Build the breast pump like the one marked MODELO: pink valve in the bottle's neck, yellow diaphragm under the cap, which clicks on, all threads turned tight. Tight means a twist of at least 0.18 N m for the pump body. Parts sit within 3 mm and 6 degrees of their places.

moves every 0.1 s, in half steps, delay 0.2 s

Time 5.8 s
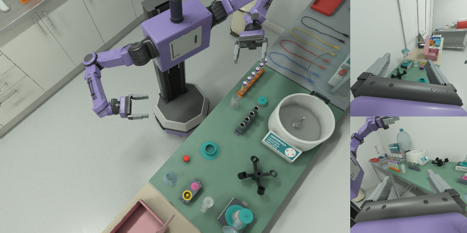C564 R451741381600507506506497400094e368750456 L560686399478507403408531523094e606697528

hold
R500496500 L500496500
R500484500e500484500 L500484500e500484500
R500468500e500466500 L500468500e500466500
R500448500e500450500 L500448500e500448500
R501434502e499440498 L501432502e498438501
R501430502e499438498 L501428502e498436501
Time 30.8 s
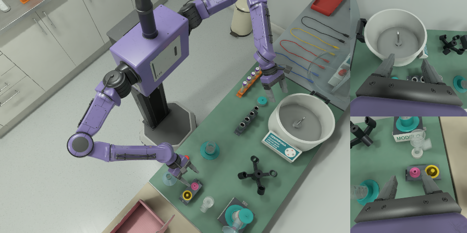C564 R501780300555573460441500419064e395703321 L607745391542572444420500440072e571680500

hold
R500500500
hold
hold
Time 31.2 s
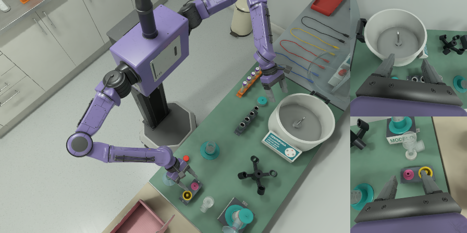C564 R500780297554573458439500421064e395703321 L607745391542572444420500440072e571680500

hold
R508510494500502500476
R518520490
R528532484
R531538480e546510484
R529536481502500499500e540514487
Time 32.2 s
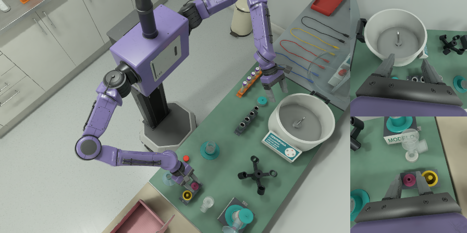C564 R505787293553574458438500421040e403705318 L607746391542572444420500440072e571680500

hold
hold
R500500500
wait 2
R498500501500500500473
hold
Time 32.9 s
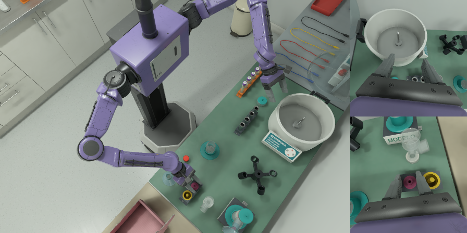C564 R506788293554573459438501421040e404705318 L607745391542572444420500440072e571680500

R500500500
hold
R500488500
R500466500
R502440505500496500500
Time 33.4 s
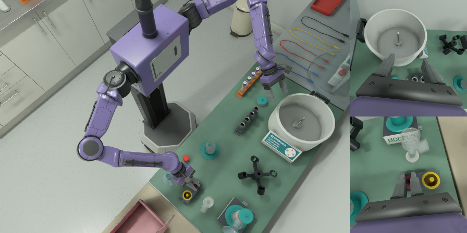C564 R506788293554573459438501421015e404705318 L607745391542572444420500440072e571680500

R507420516498490501500
R516412537498480501500
R527416562500472500500
R538422588500462500500
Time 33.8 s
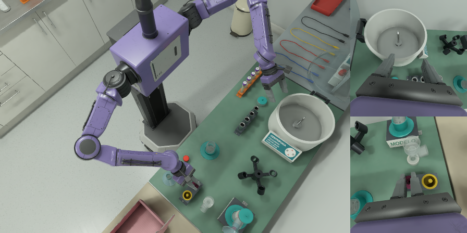C564 R506781293554573459440500420015e401703319 L607746391542572444420500440072e571680500

R545426609500456500500
R549428616500454500500
R546434611500456500500
R539444594500462500500
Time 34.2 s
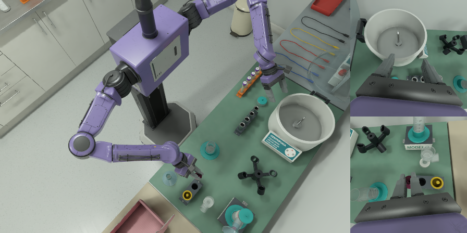C564 R511768304560573469454500411015e399700319 L607745391542572444420500440072e571680500

R530456574500470500500
R521470552500480500500
hold
hold
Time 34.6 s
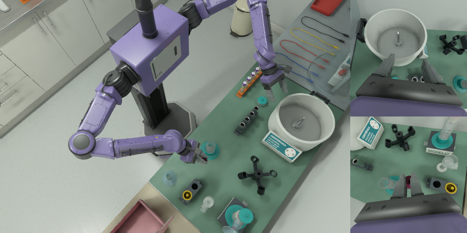C564 R518759320565573482474500403015e401697319 L607745391542572444420500440072e571680500

hold
hold
hold
hold
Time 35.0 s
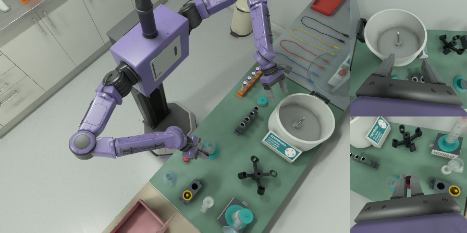C564 R519757324566573485478500402015e402696319 L607745391542572444420500440072e571680500

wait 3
R510500518
R520500537
R534500564
R542502580
R543506584502500499500
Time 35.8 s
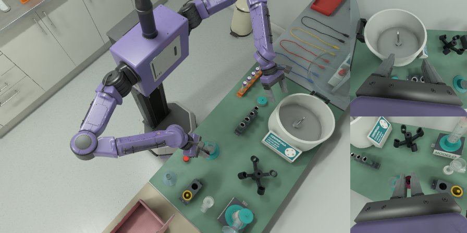C564 R520757326566573485478500402015e404696318 L607745391542572444420500440072e571680500

R540510576
R528518555
R517528534e534516494
R507536516e520522496
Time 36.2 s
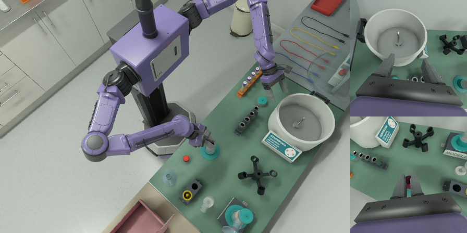C564 R527758338566573485478500402015e415694316 L607746391542572444420500440072e571680500

R502538505
R501538502
R500538500
R500536500
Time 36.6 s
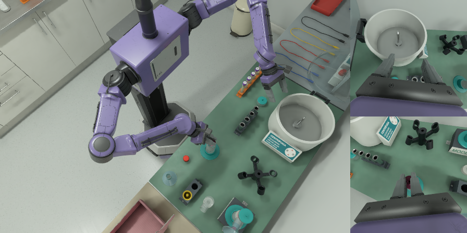C564 R528763341566573486478500402015e420696315 L607745391542572444420500440072e571680500

R500532500
hold
R498512501
hold
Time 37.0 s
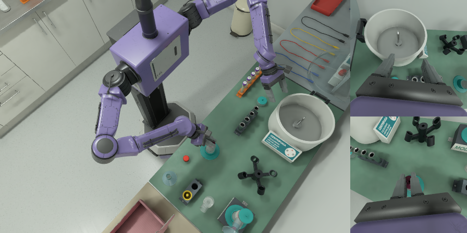C564 R529769341566573486478500402015e421699315 L607745391542572444420500440072e571680500

hold
hold
hold
R500500500500500500540
R500500500500500500540
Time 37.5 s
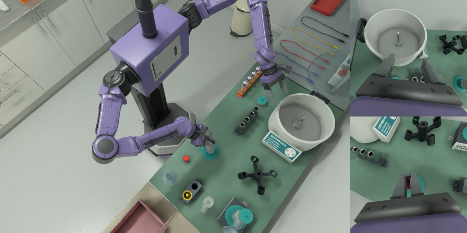C564 R528770341566573486478500402015e421699315 L607745391542572444420500440072e571680500

R500500500500500500535
hold
hold
hold
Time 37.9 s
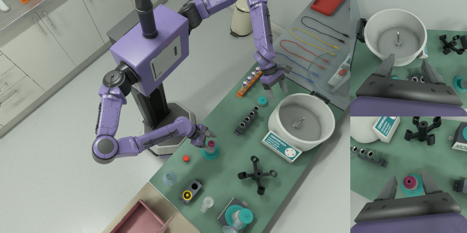C564 R528770341566573486478501402068e421699315 L607745391542572444420500440072e571680500

R494490501 L489504496497502499500
R482474504 L473510488495504498500
R471456504498498501500 L446520476489508496500
R461444502497494503500 L419530464486514493500
R460446489495484509500 L395540454482518493500
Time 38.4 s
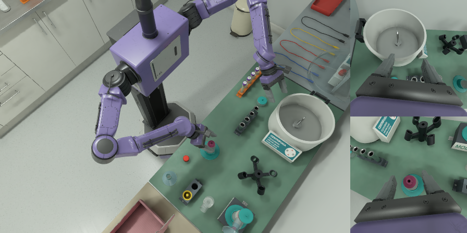C564 R528769342566573486478501402068e420699315 L606746390542571443420500440072e571680500

R467460469493472514500 L381546447479520492500
R477480442489458520500 L373548444476522491500
R490498417483444527500 L370548441476522491500
R496510395481434532500 L368548442476522491500
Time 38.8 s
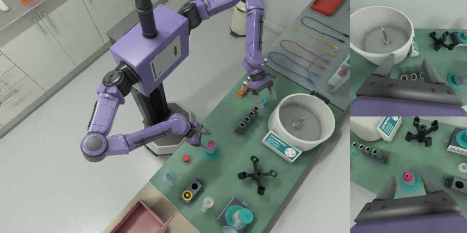C564 R522761341565575488485498401068e412695316 L592751384540565435415498447072e572684498

R500516380478424536500 L368548442476522491500
R500518371477420538500 L369550444474522492500
R499518367477416538500 L369548444474522492500
R499518367476416541500 L367548445474524490500
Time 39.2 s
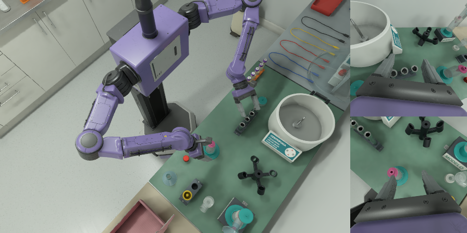C564 R520762326554584499517488402068e411691317 L573759375535554424410497457072e575693490

R496520366476414541500 L366548443474524490500
R498518366476414541500 L367548445476524489500
R497518364477416538500 L369546446476522491500
R498516370478422536500 L377544449477520493500
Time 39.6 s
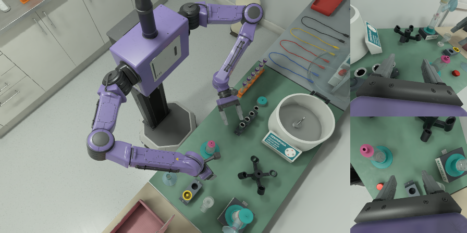C564 R520765306533594507559485421068e423688316 L553767366528542414405497468072e576705477

R496514382479430533500 L389540457480518494500
R497510403482442528500 L406532465482516495500
R498508425485454522500 L428524475487512495500
R497504449489468516500 L451516482
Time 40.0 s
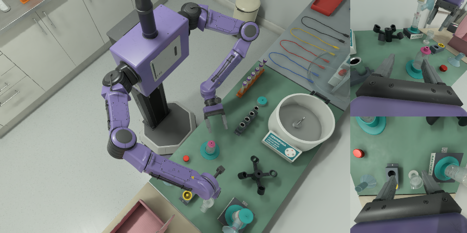C564 R520768285511599506588493453068e442689318 L534774358520530407402499479072e572718464

L472510490495504498500
hold
R499502494
hold
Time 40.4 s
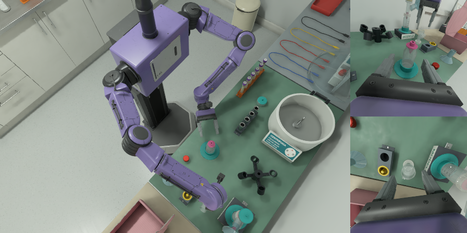C564 R520769276500600501596500473068e453693321 L524777354516525404401500484072e569724458

hold
hold
hold
R498514501 L503506481
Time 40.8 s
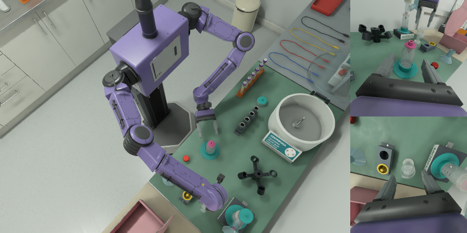C564 R520769275500600500597500474068e453693322 L524777354515524404401500484072e569724458

R499530503497500499500 L506514458
R499546503 L511522434
R499556503 L511528421502500499500
R499554503 L511526425
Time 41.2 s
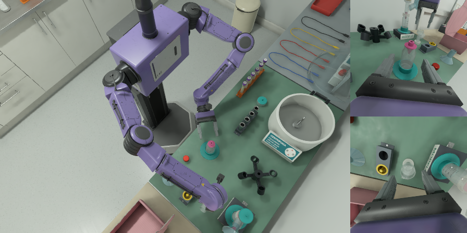C564 R520771275500600500597500474068e453694322 L524778351515524404401500484072e568725457

R499544503 L509520440
L506512463
R501512502
hold
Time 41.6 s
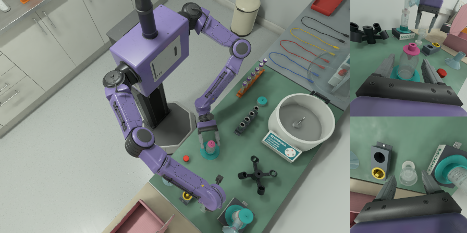C564 R519779275500600499597500474068e454697321 L526782340516524404401500484072e564727450

hold
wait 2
L500500500
hold
hold
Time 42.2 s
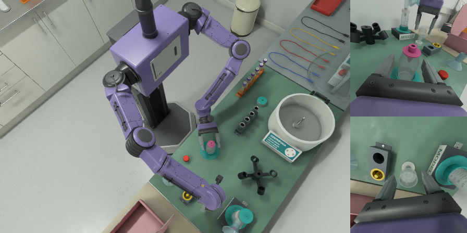C564 R520780276500600499596500474068e454698322 L526783338516525404401500484072e563727448

R500500500500500500473 L500500500500500500469
hold
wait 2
R500488500
R500470500
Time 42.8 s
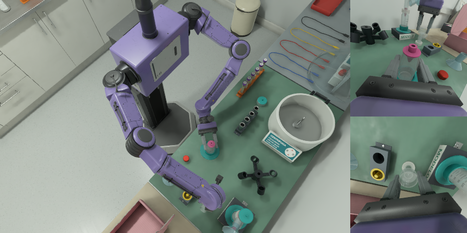C564 R520780276500600499596500474045e454699322 L526783338516525404401500484045e563727448

R501440508500490500500
R501414522500472500500
R503392538500454500500
R505382550501442502500
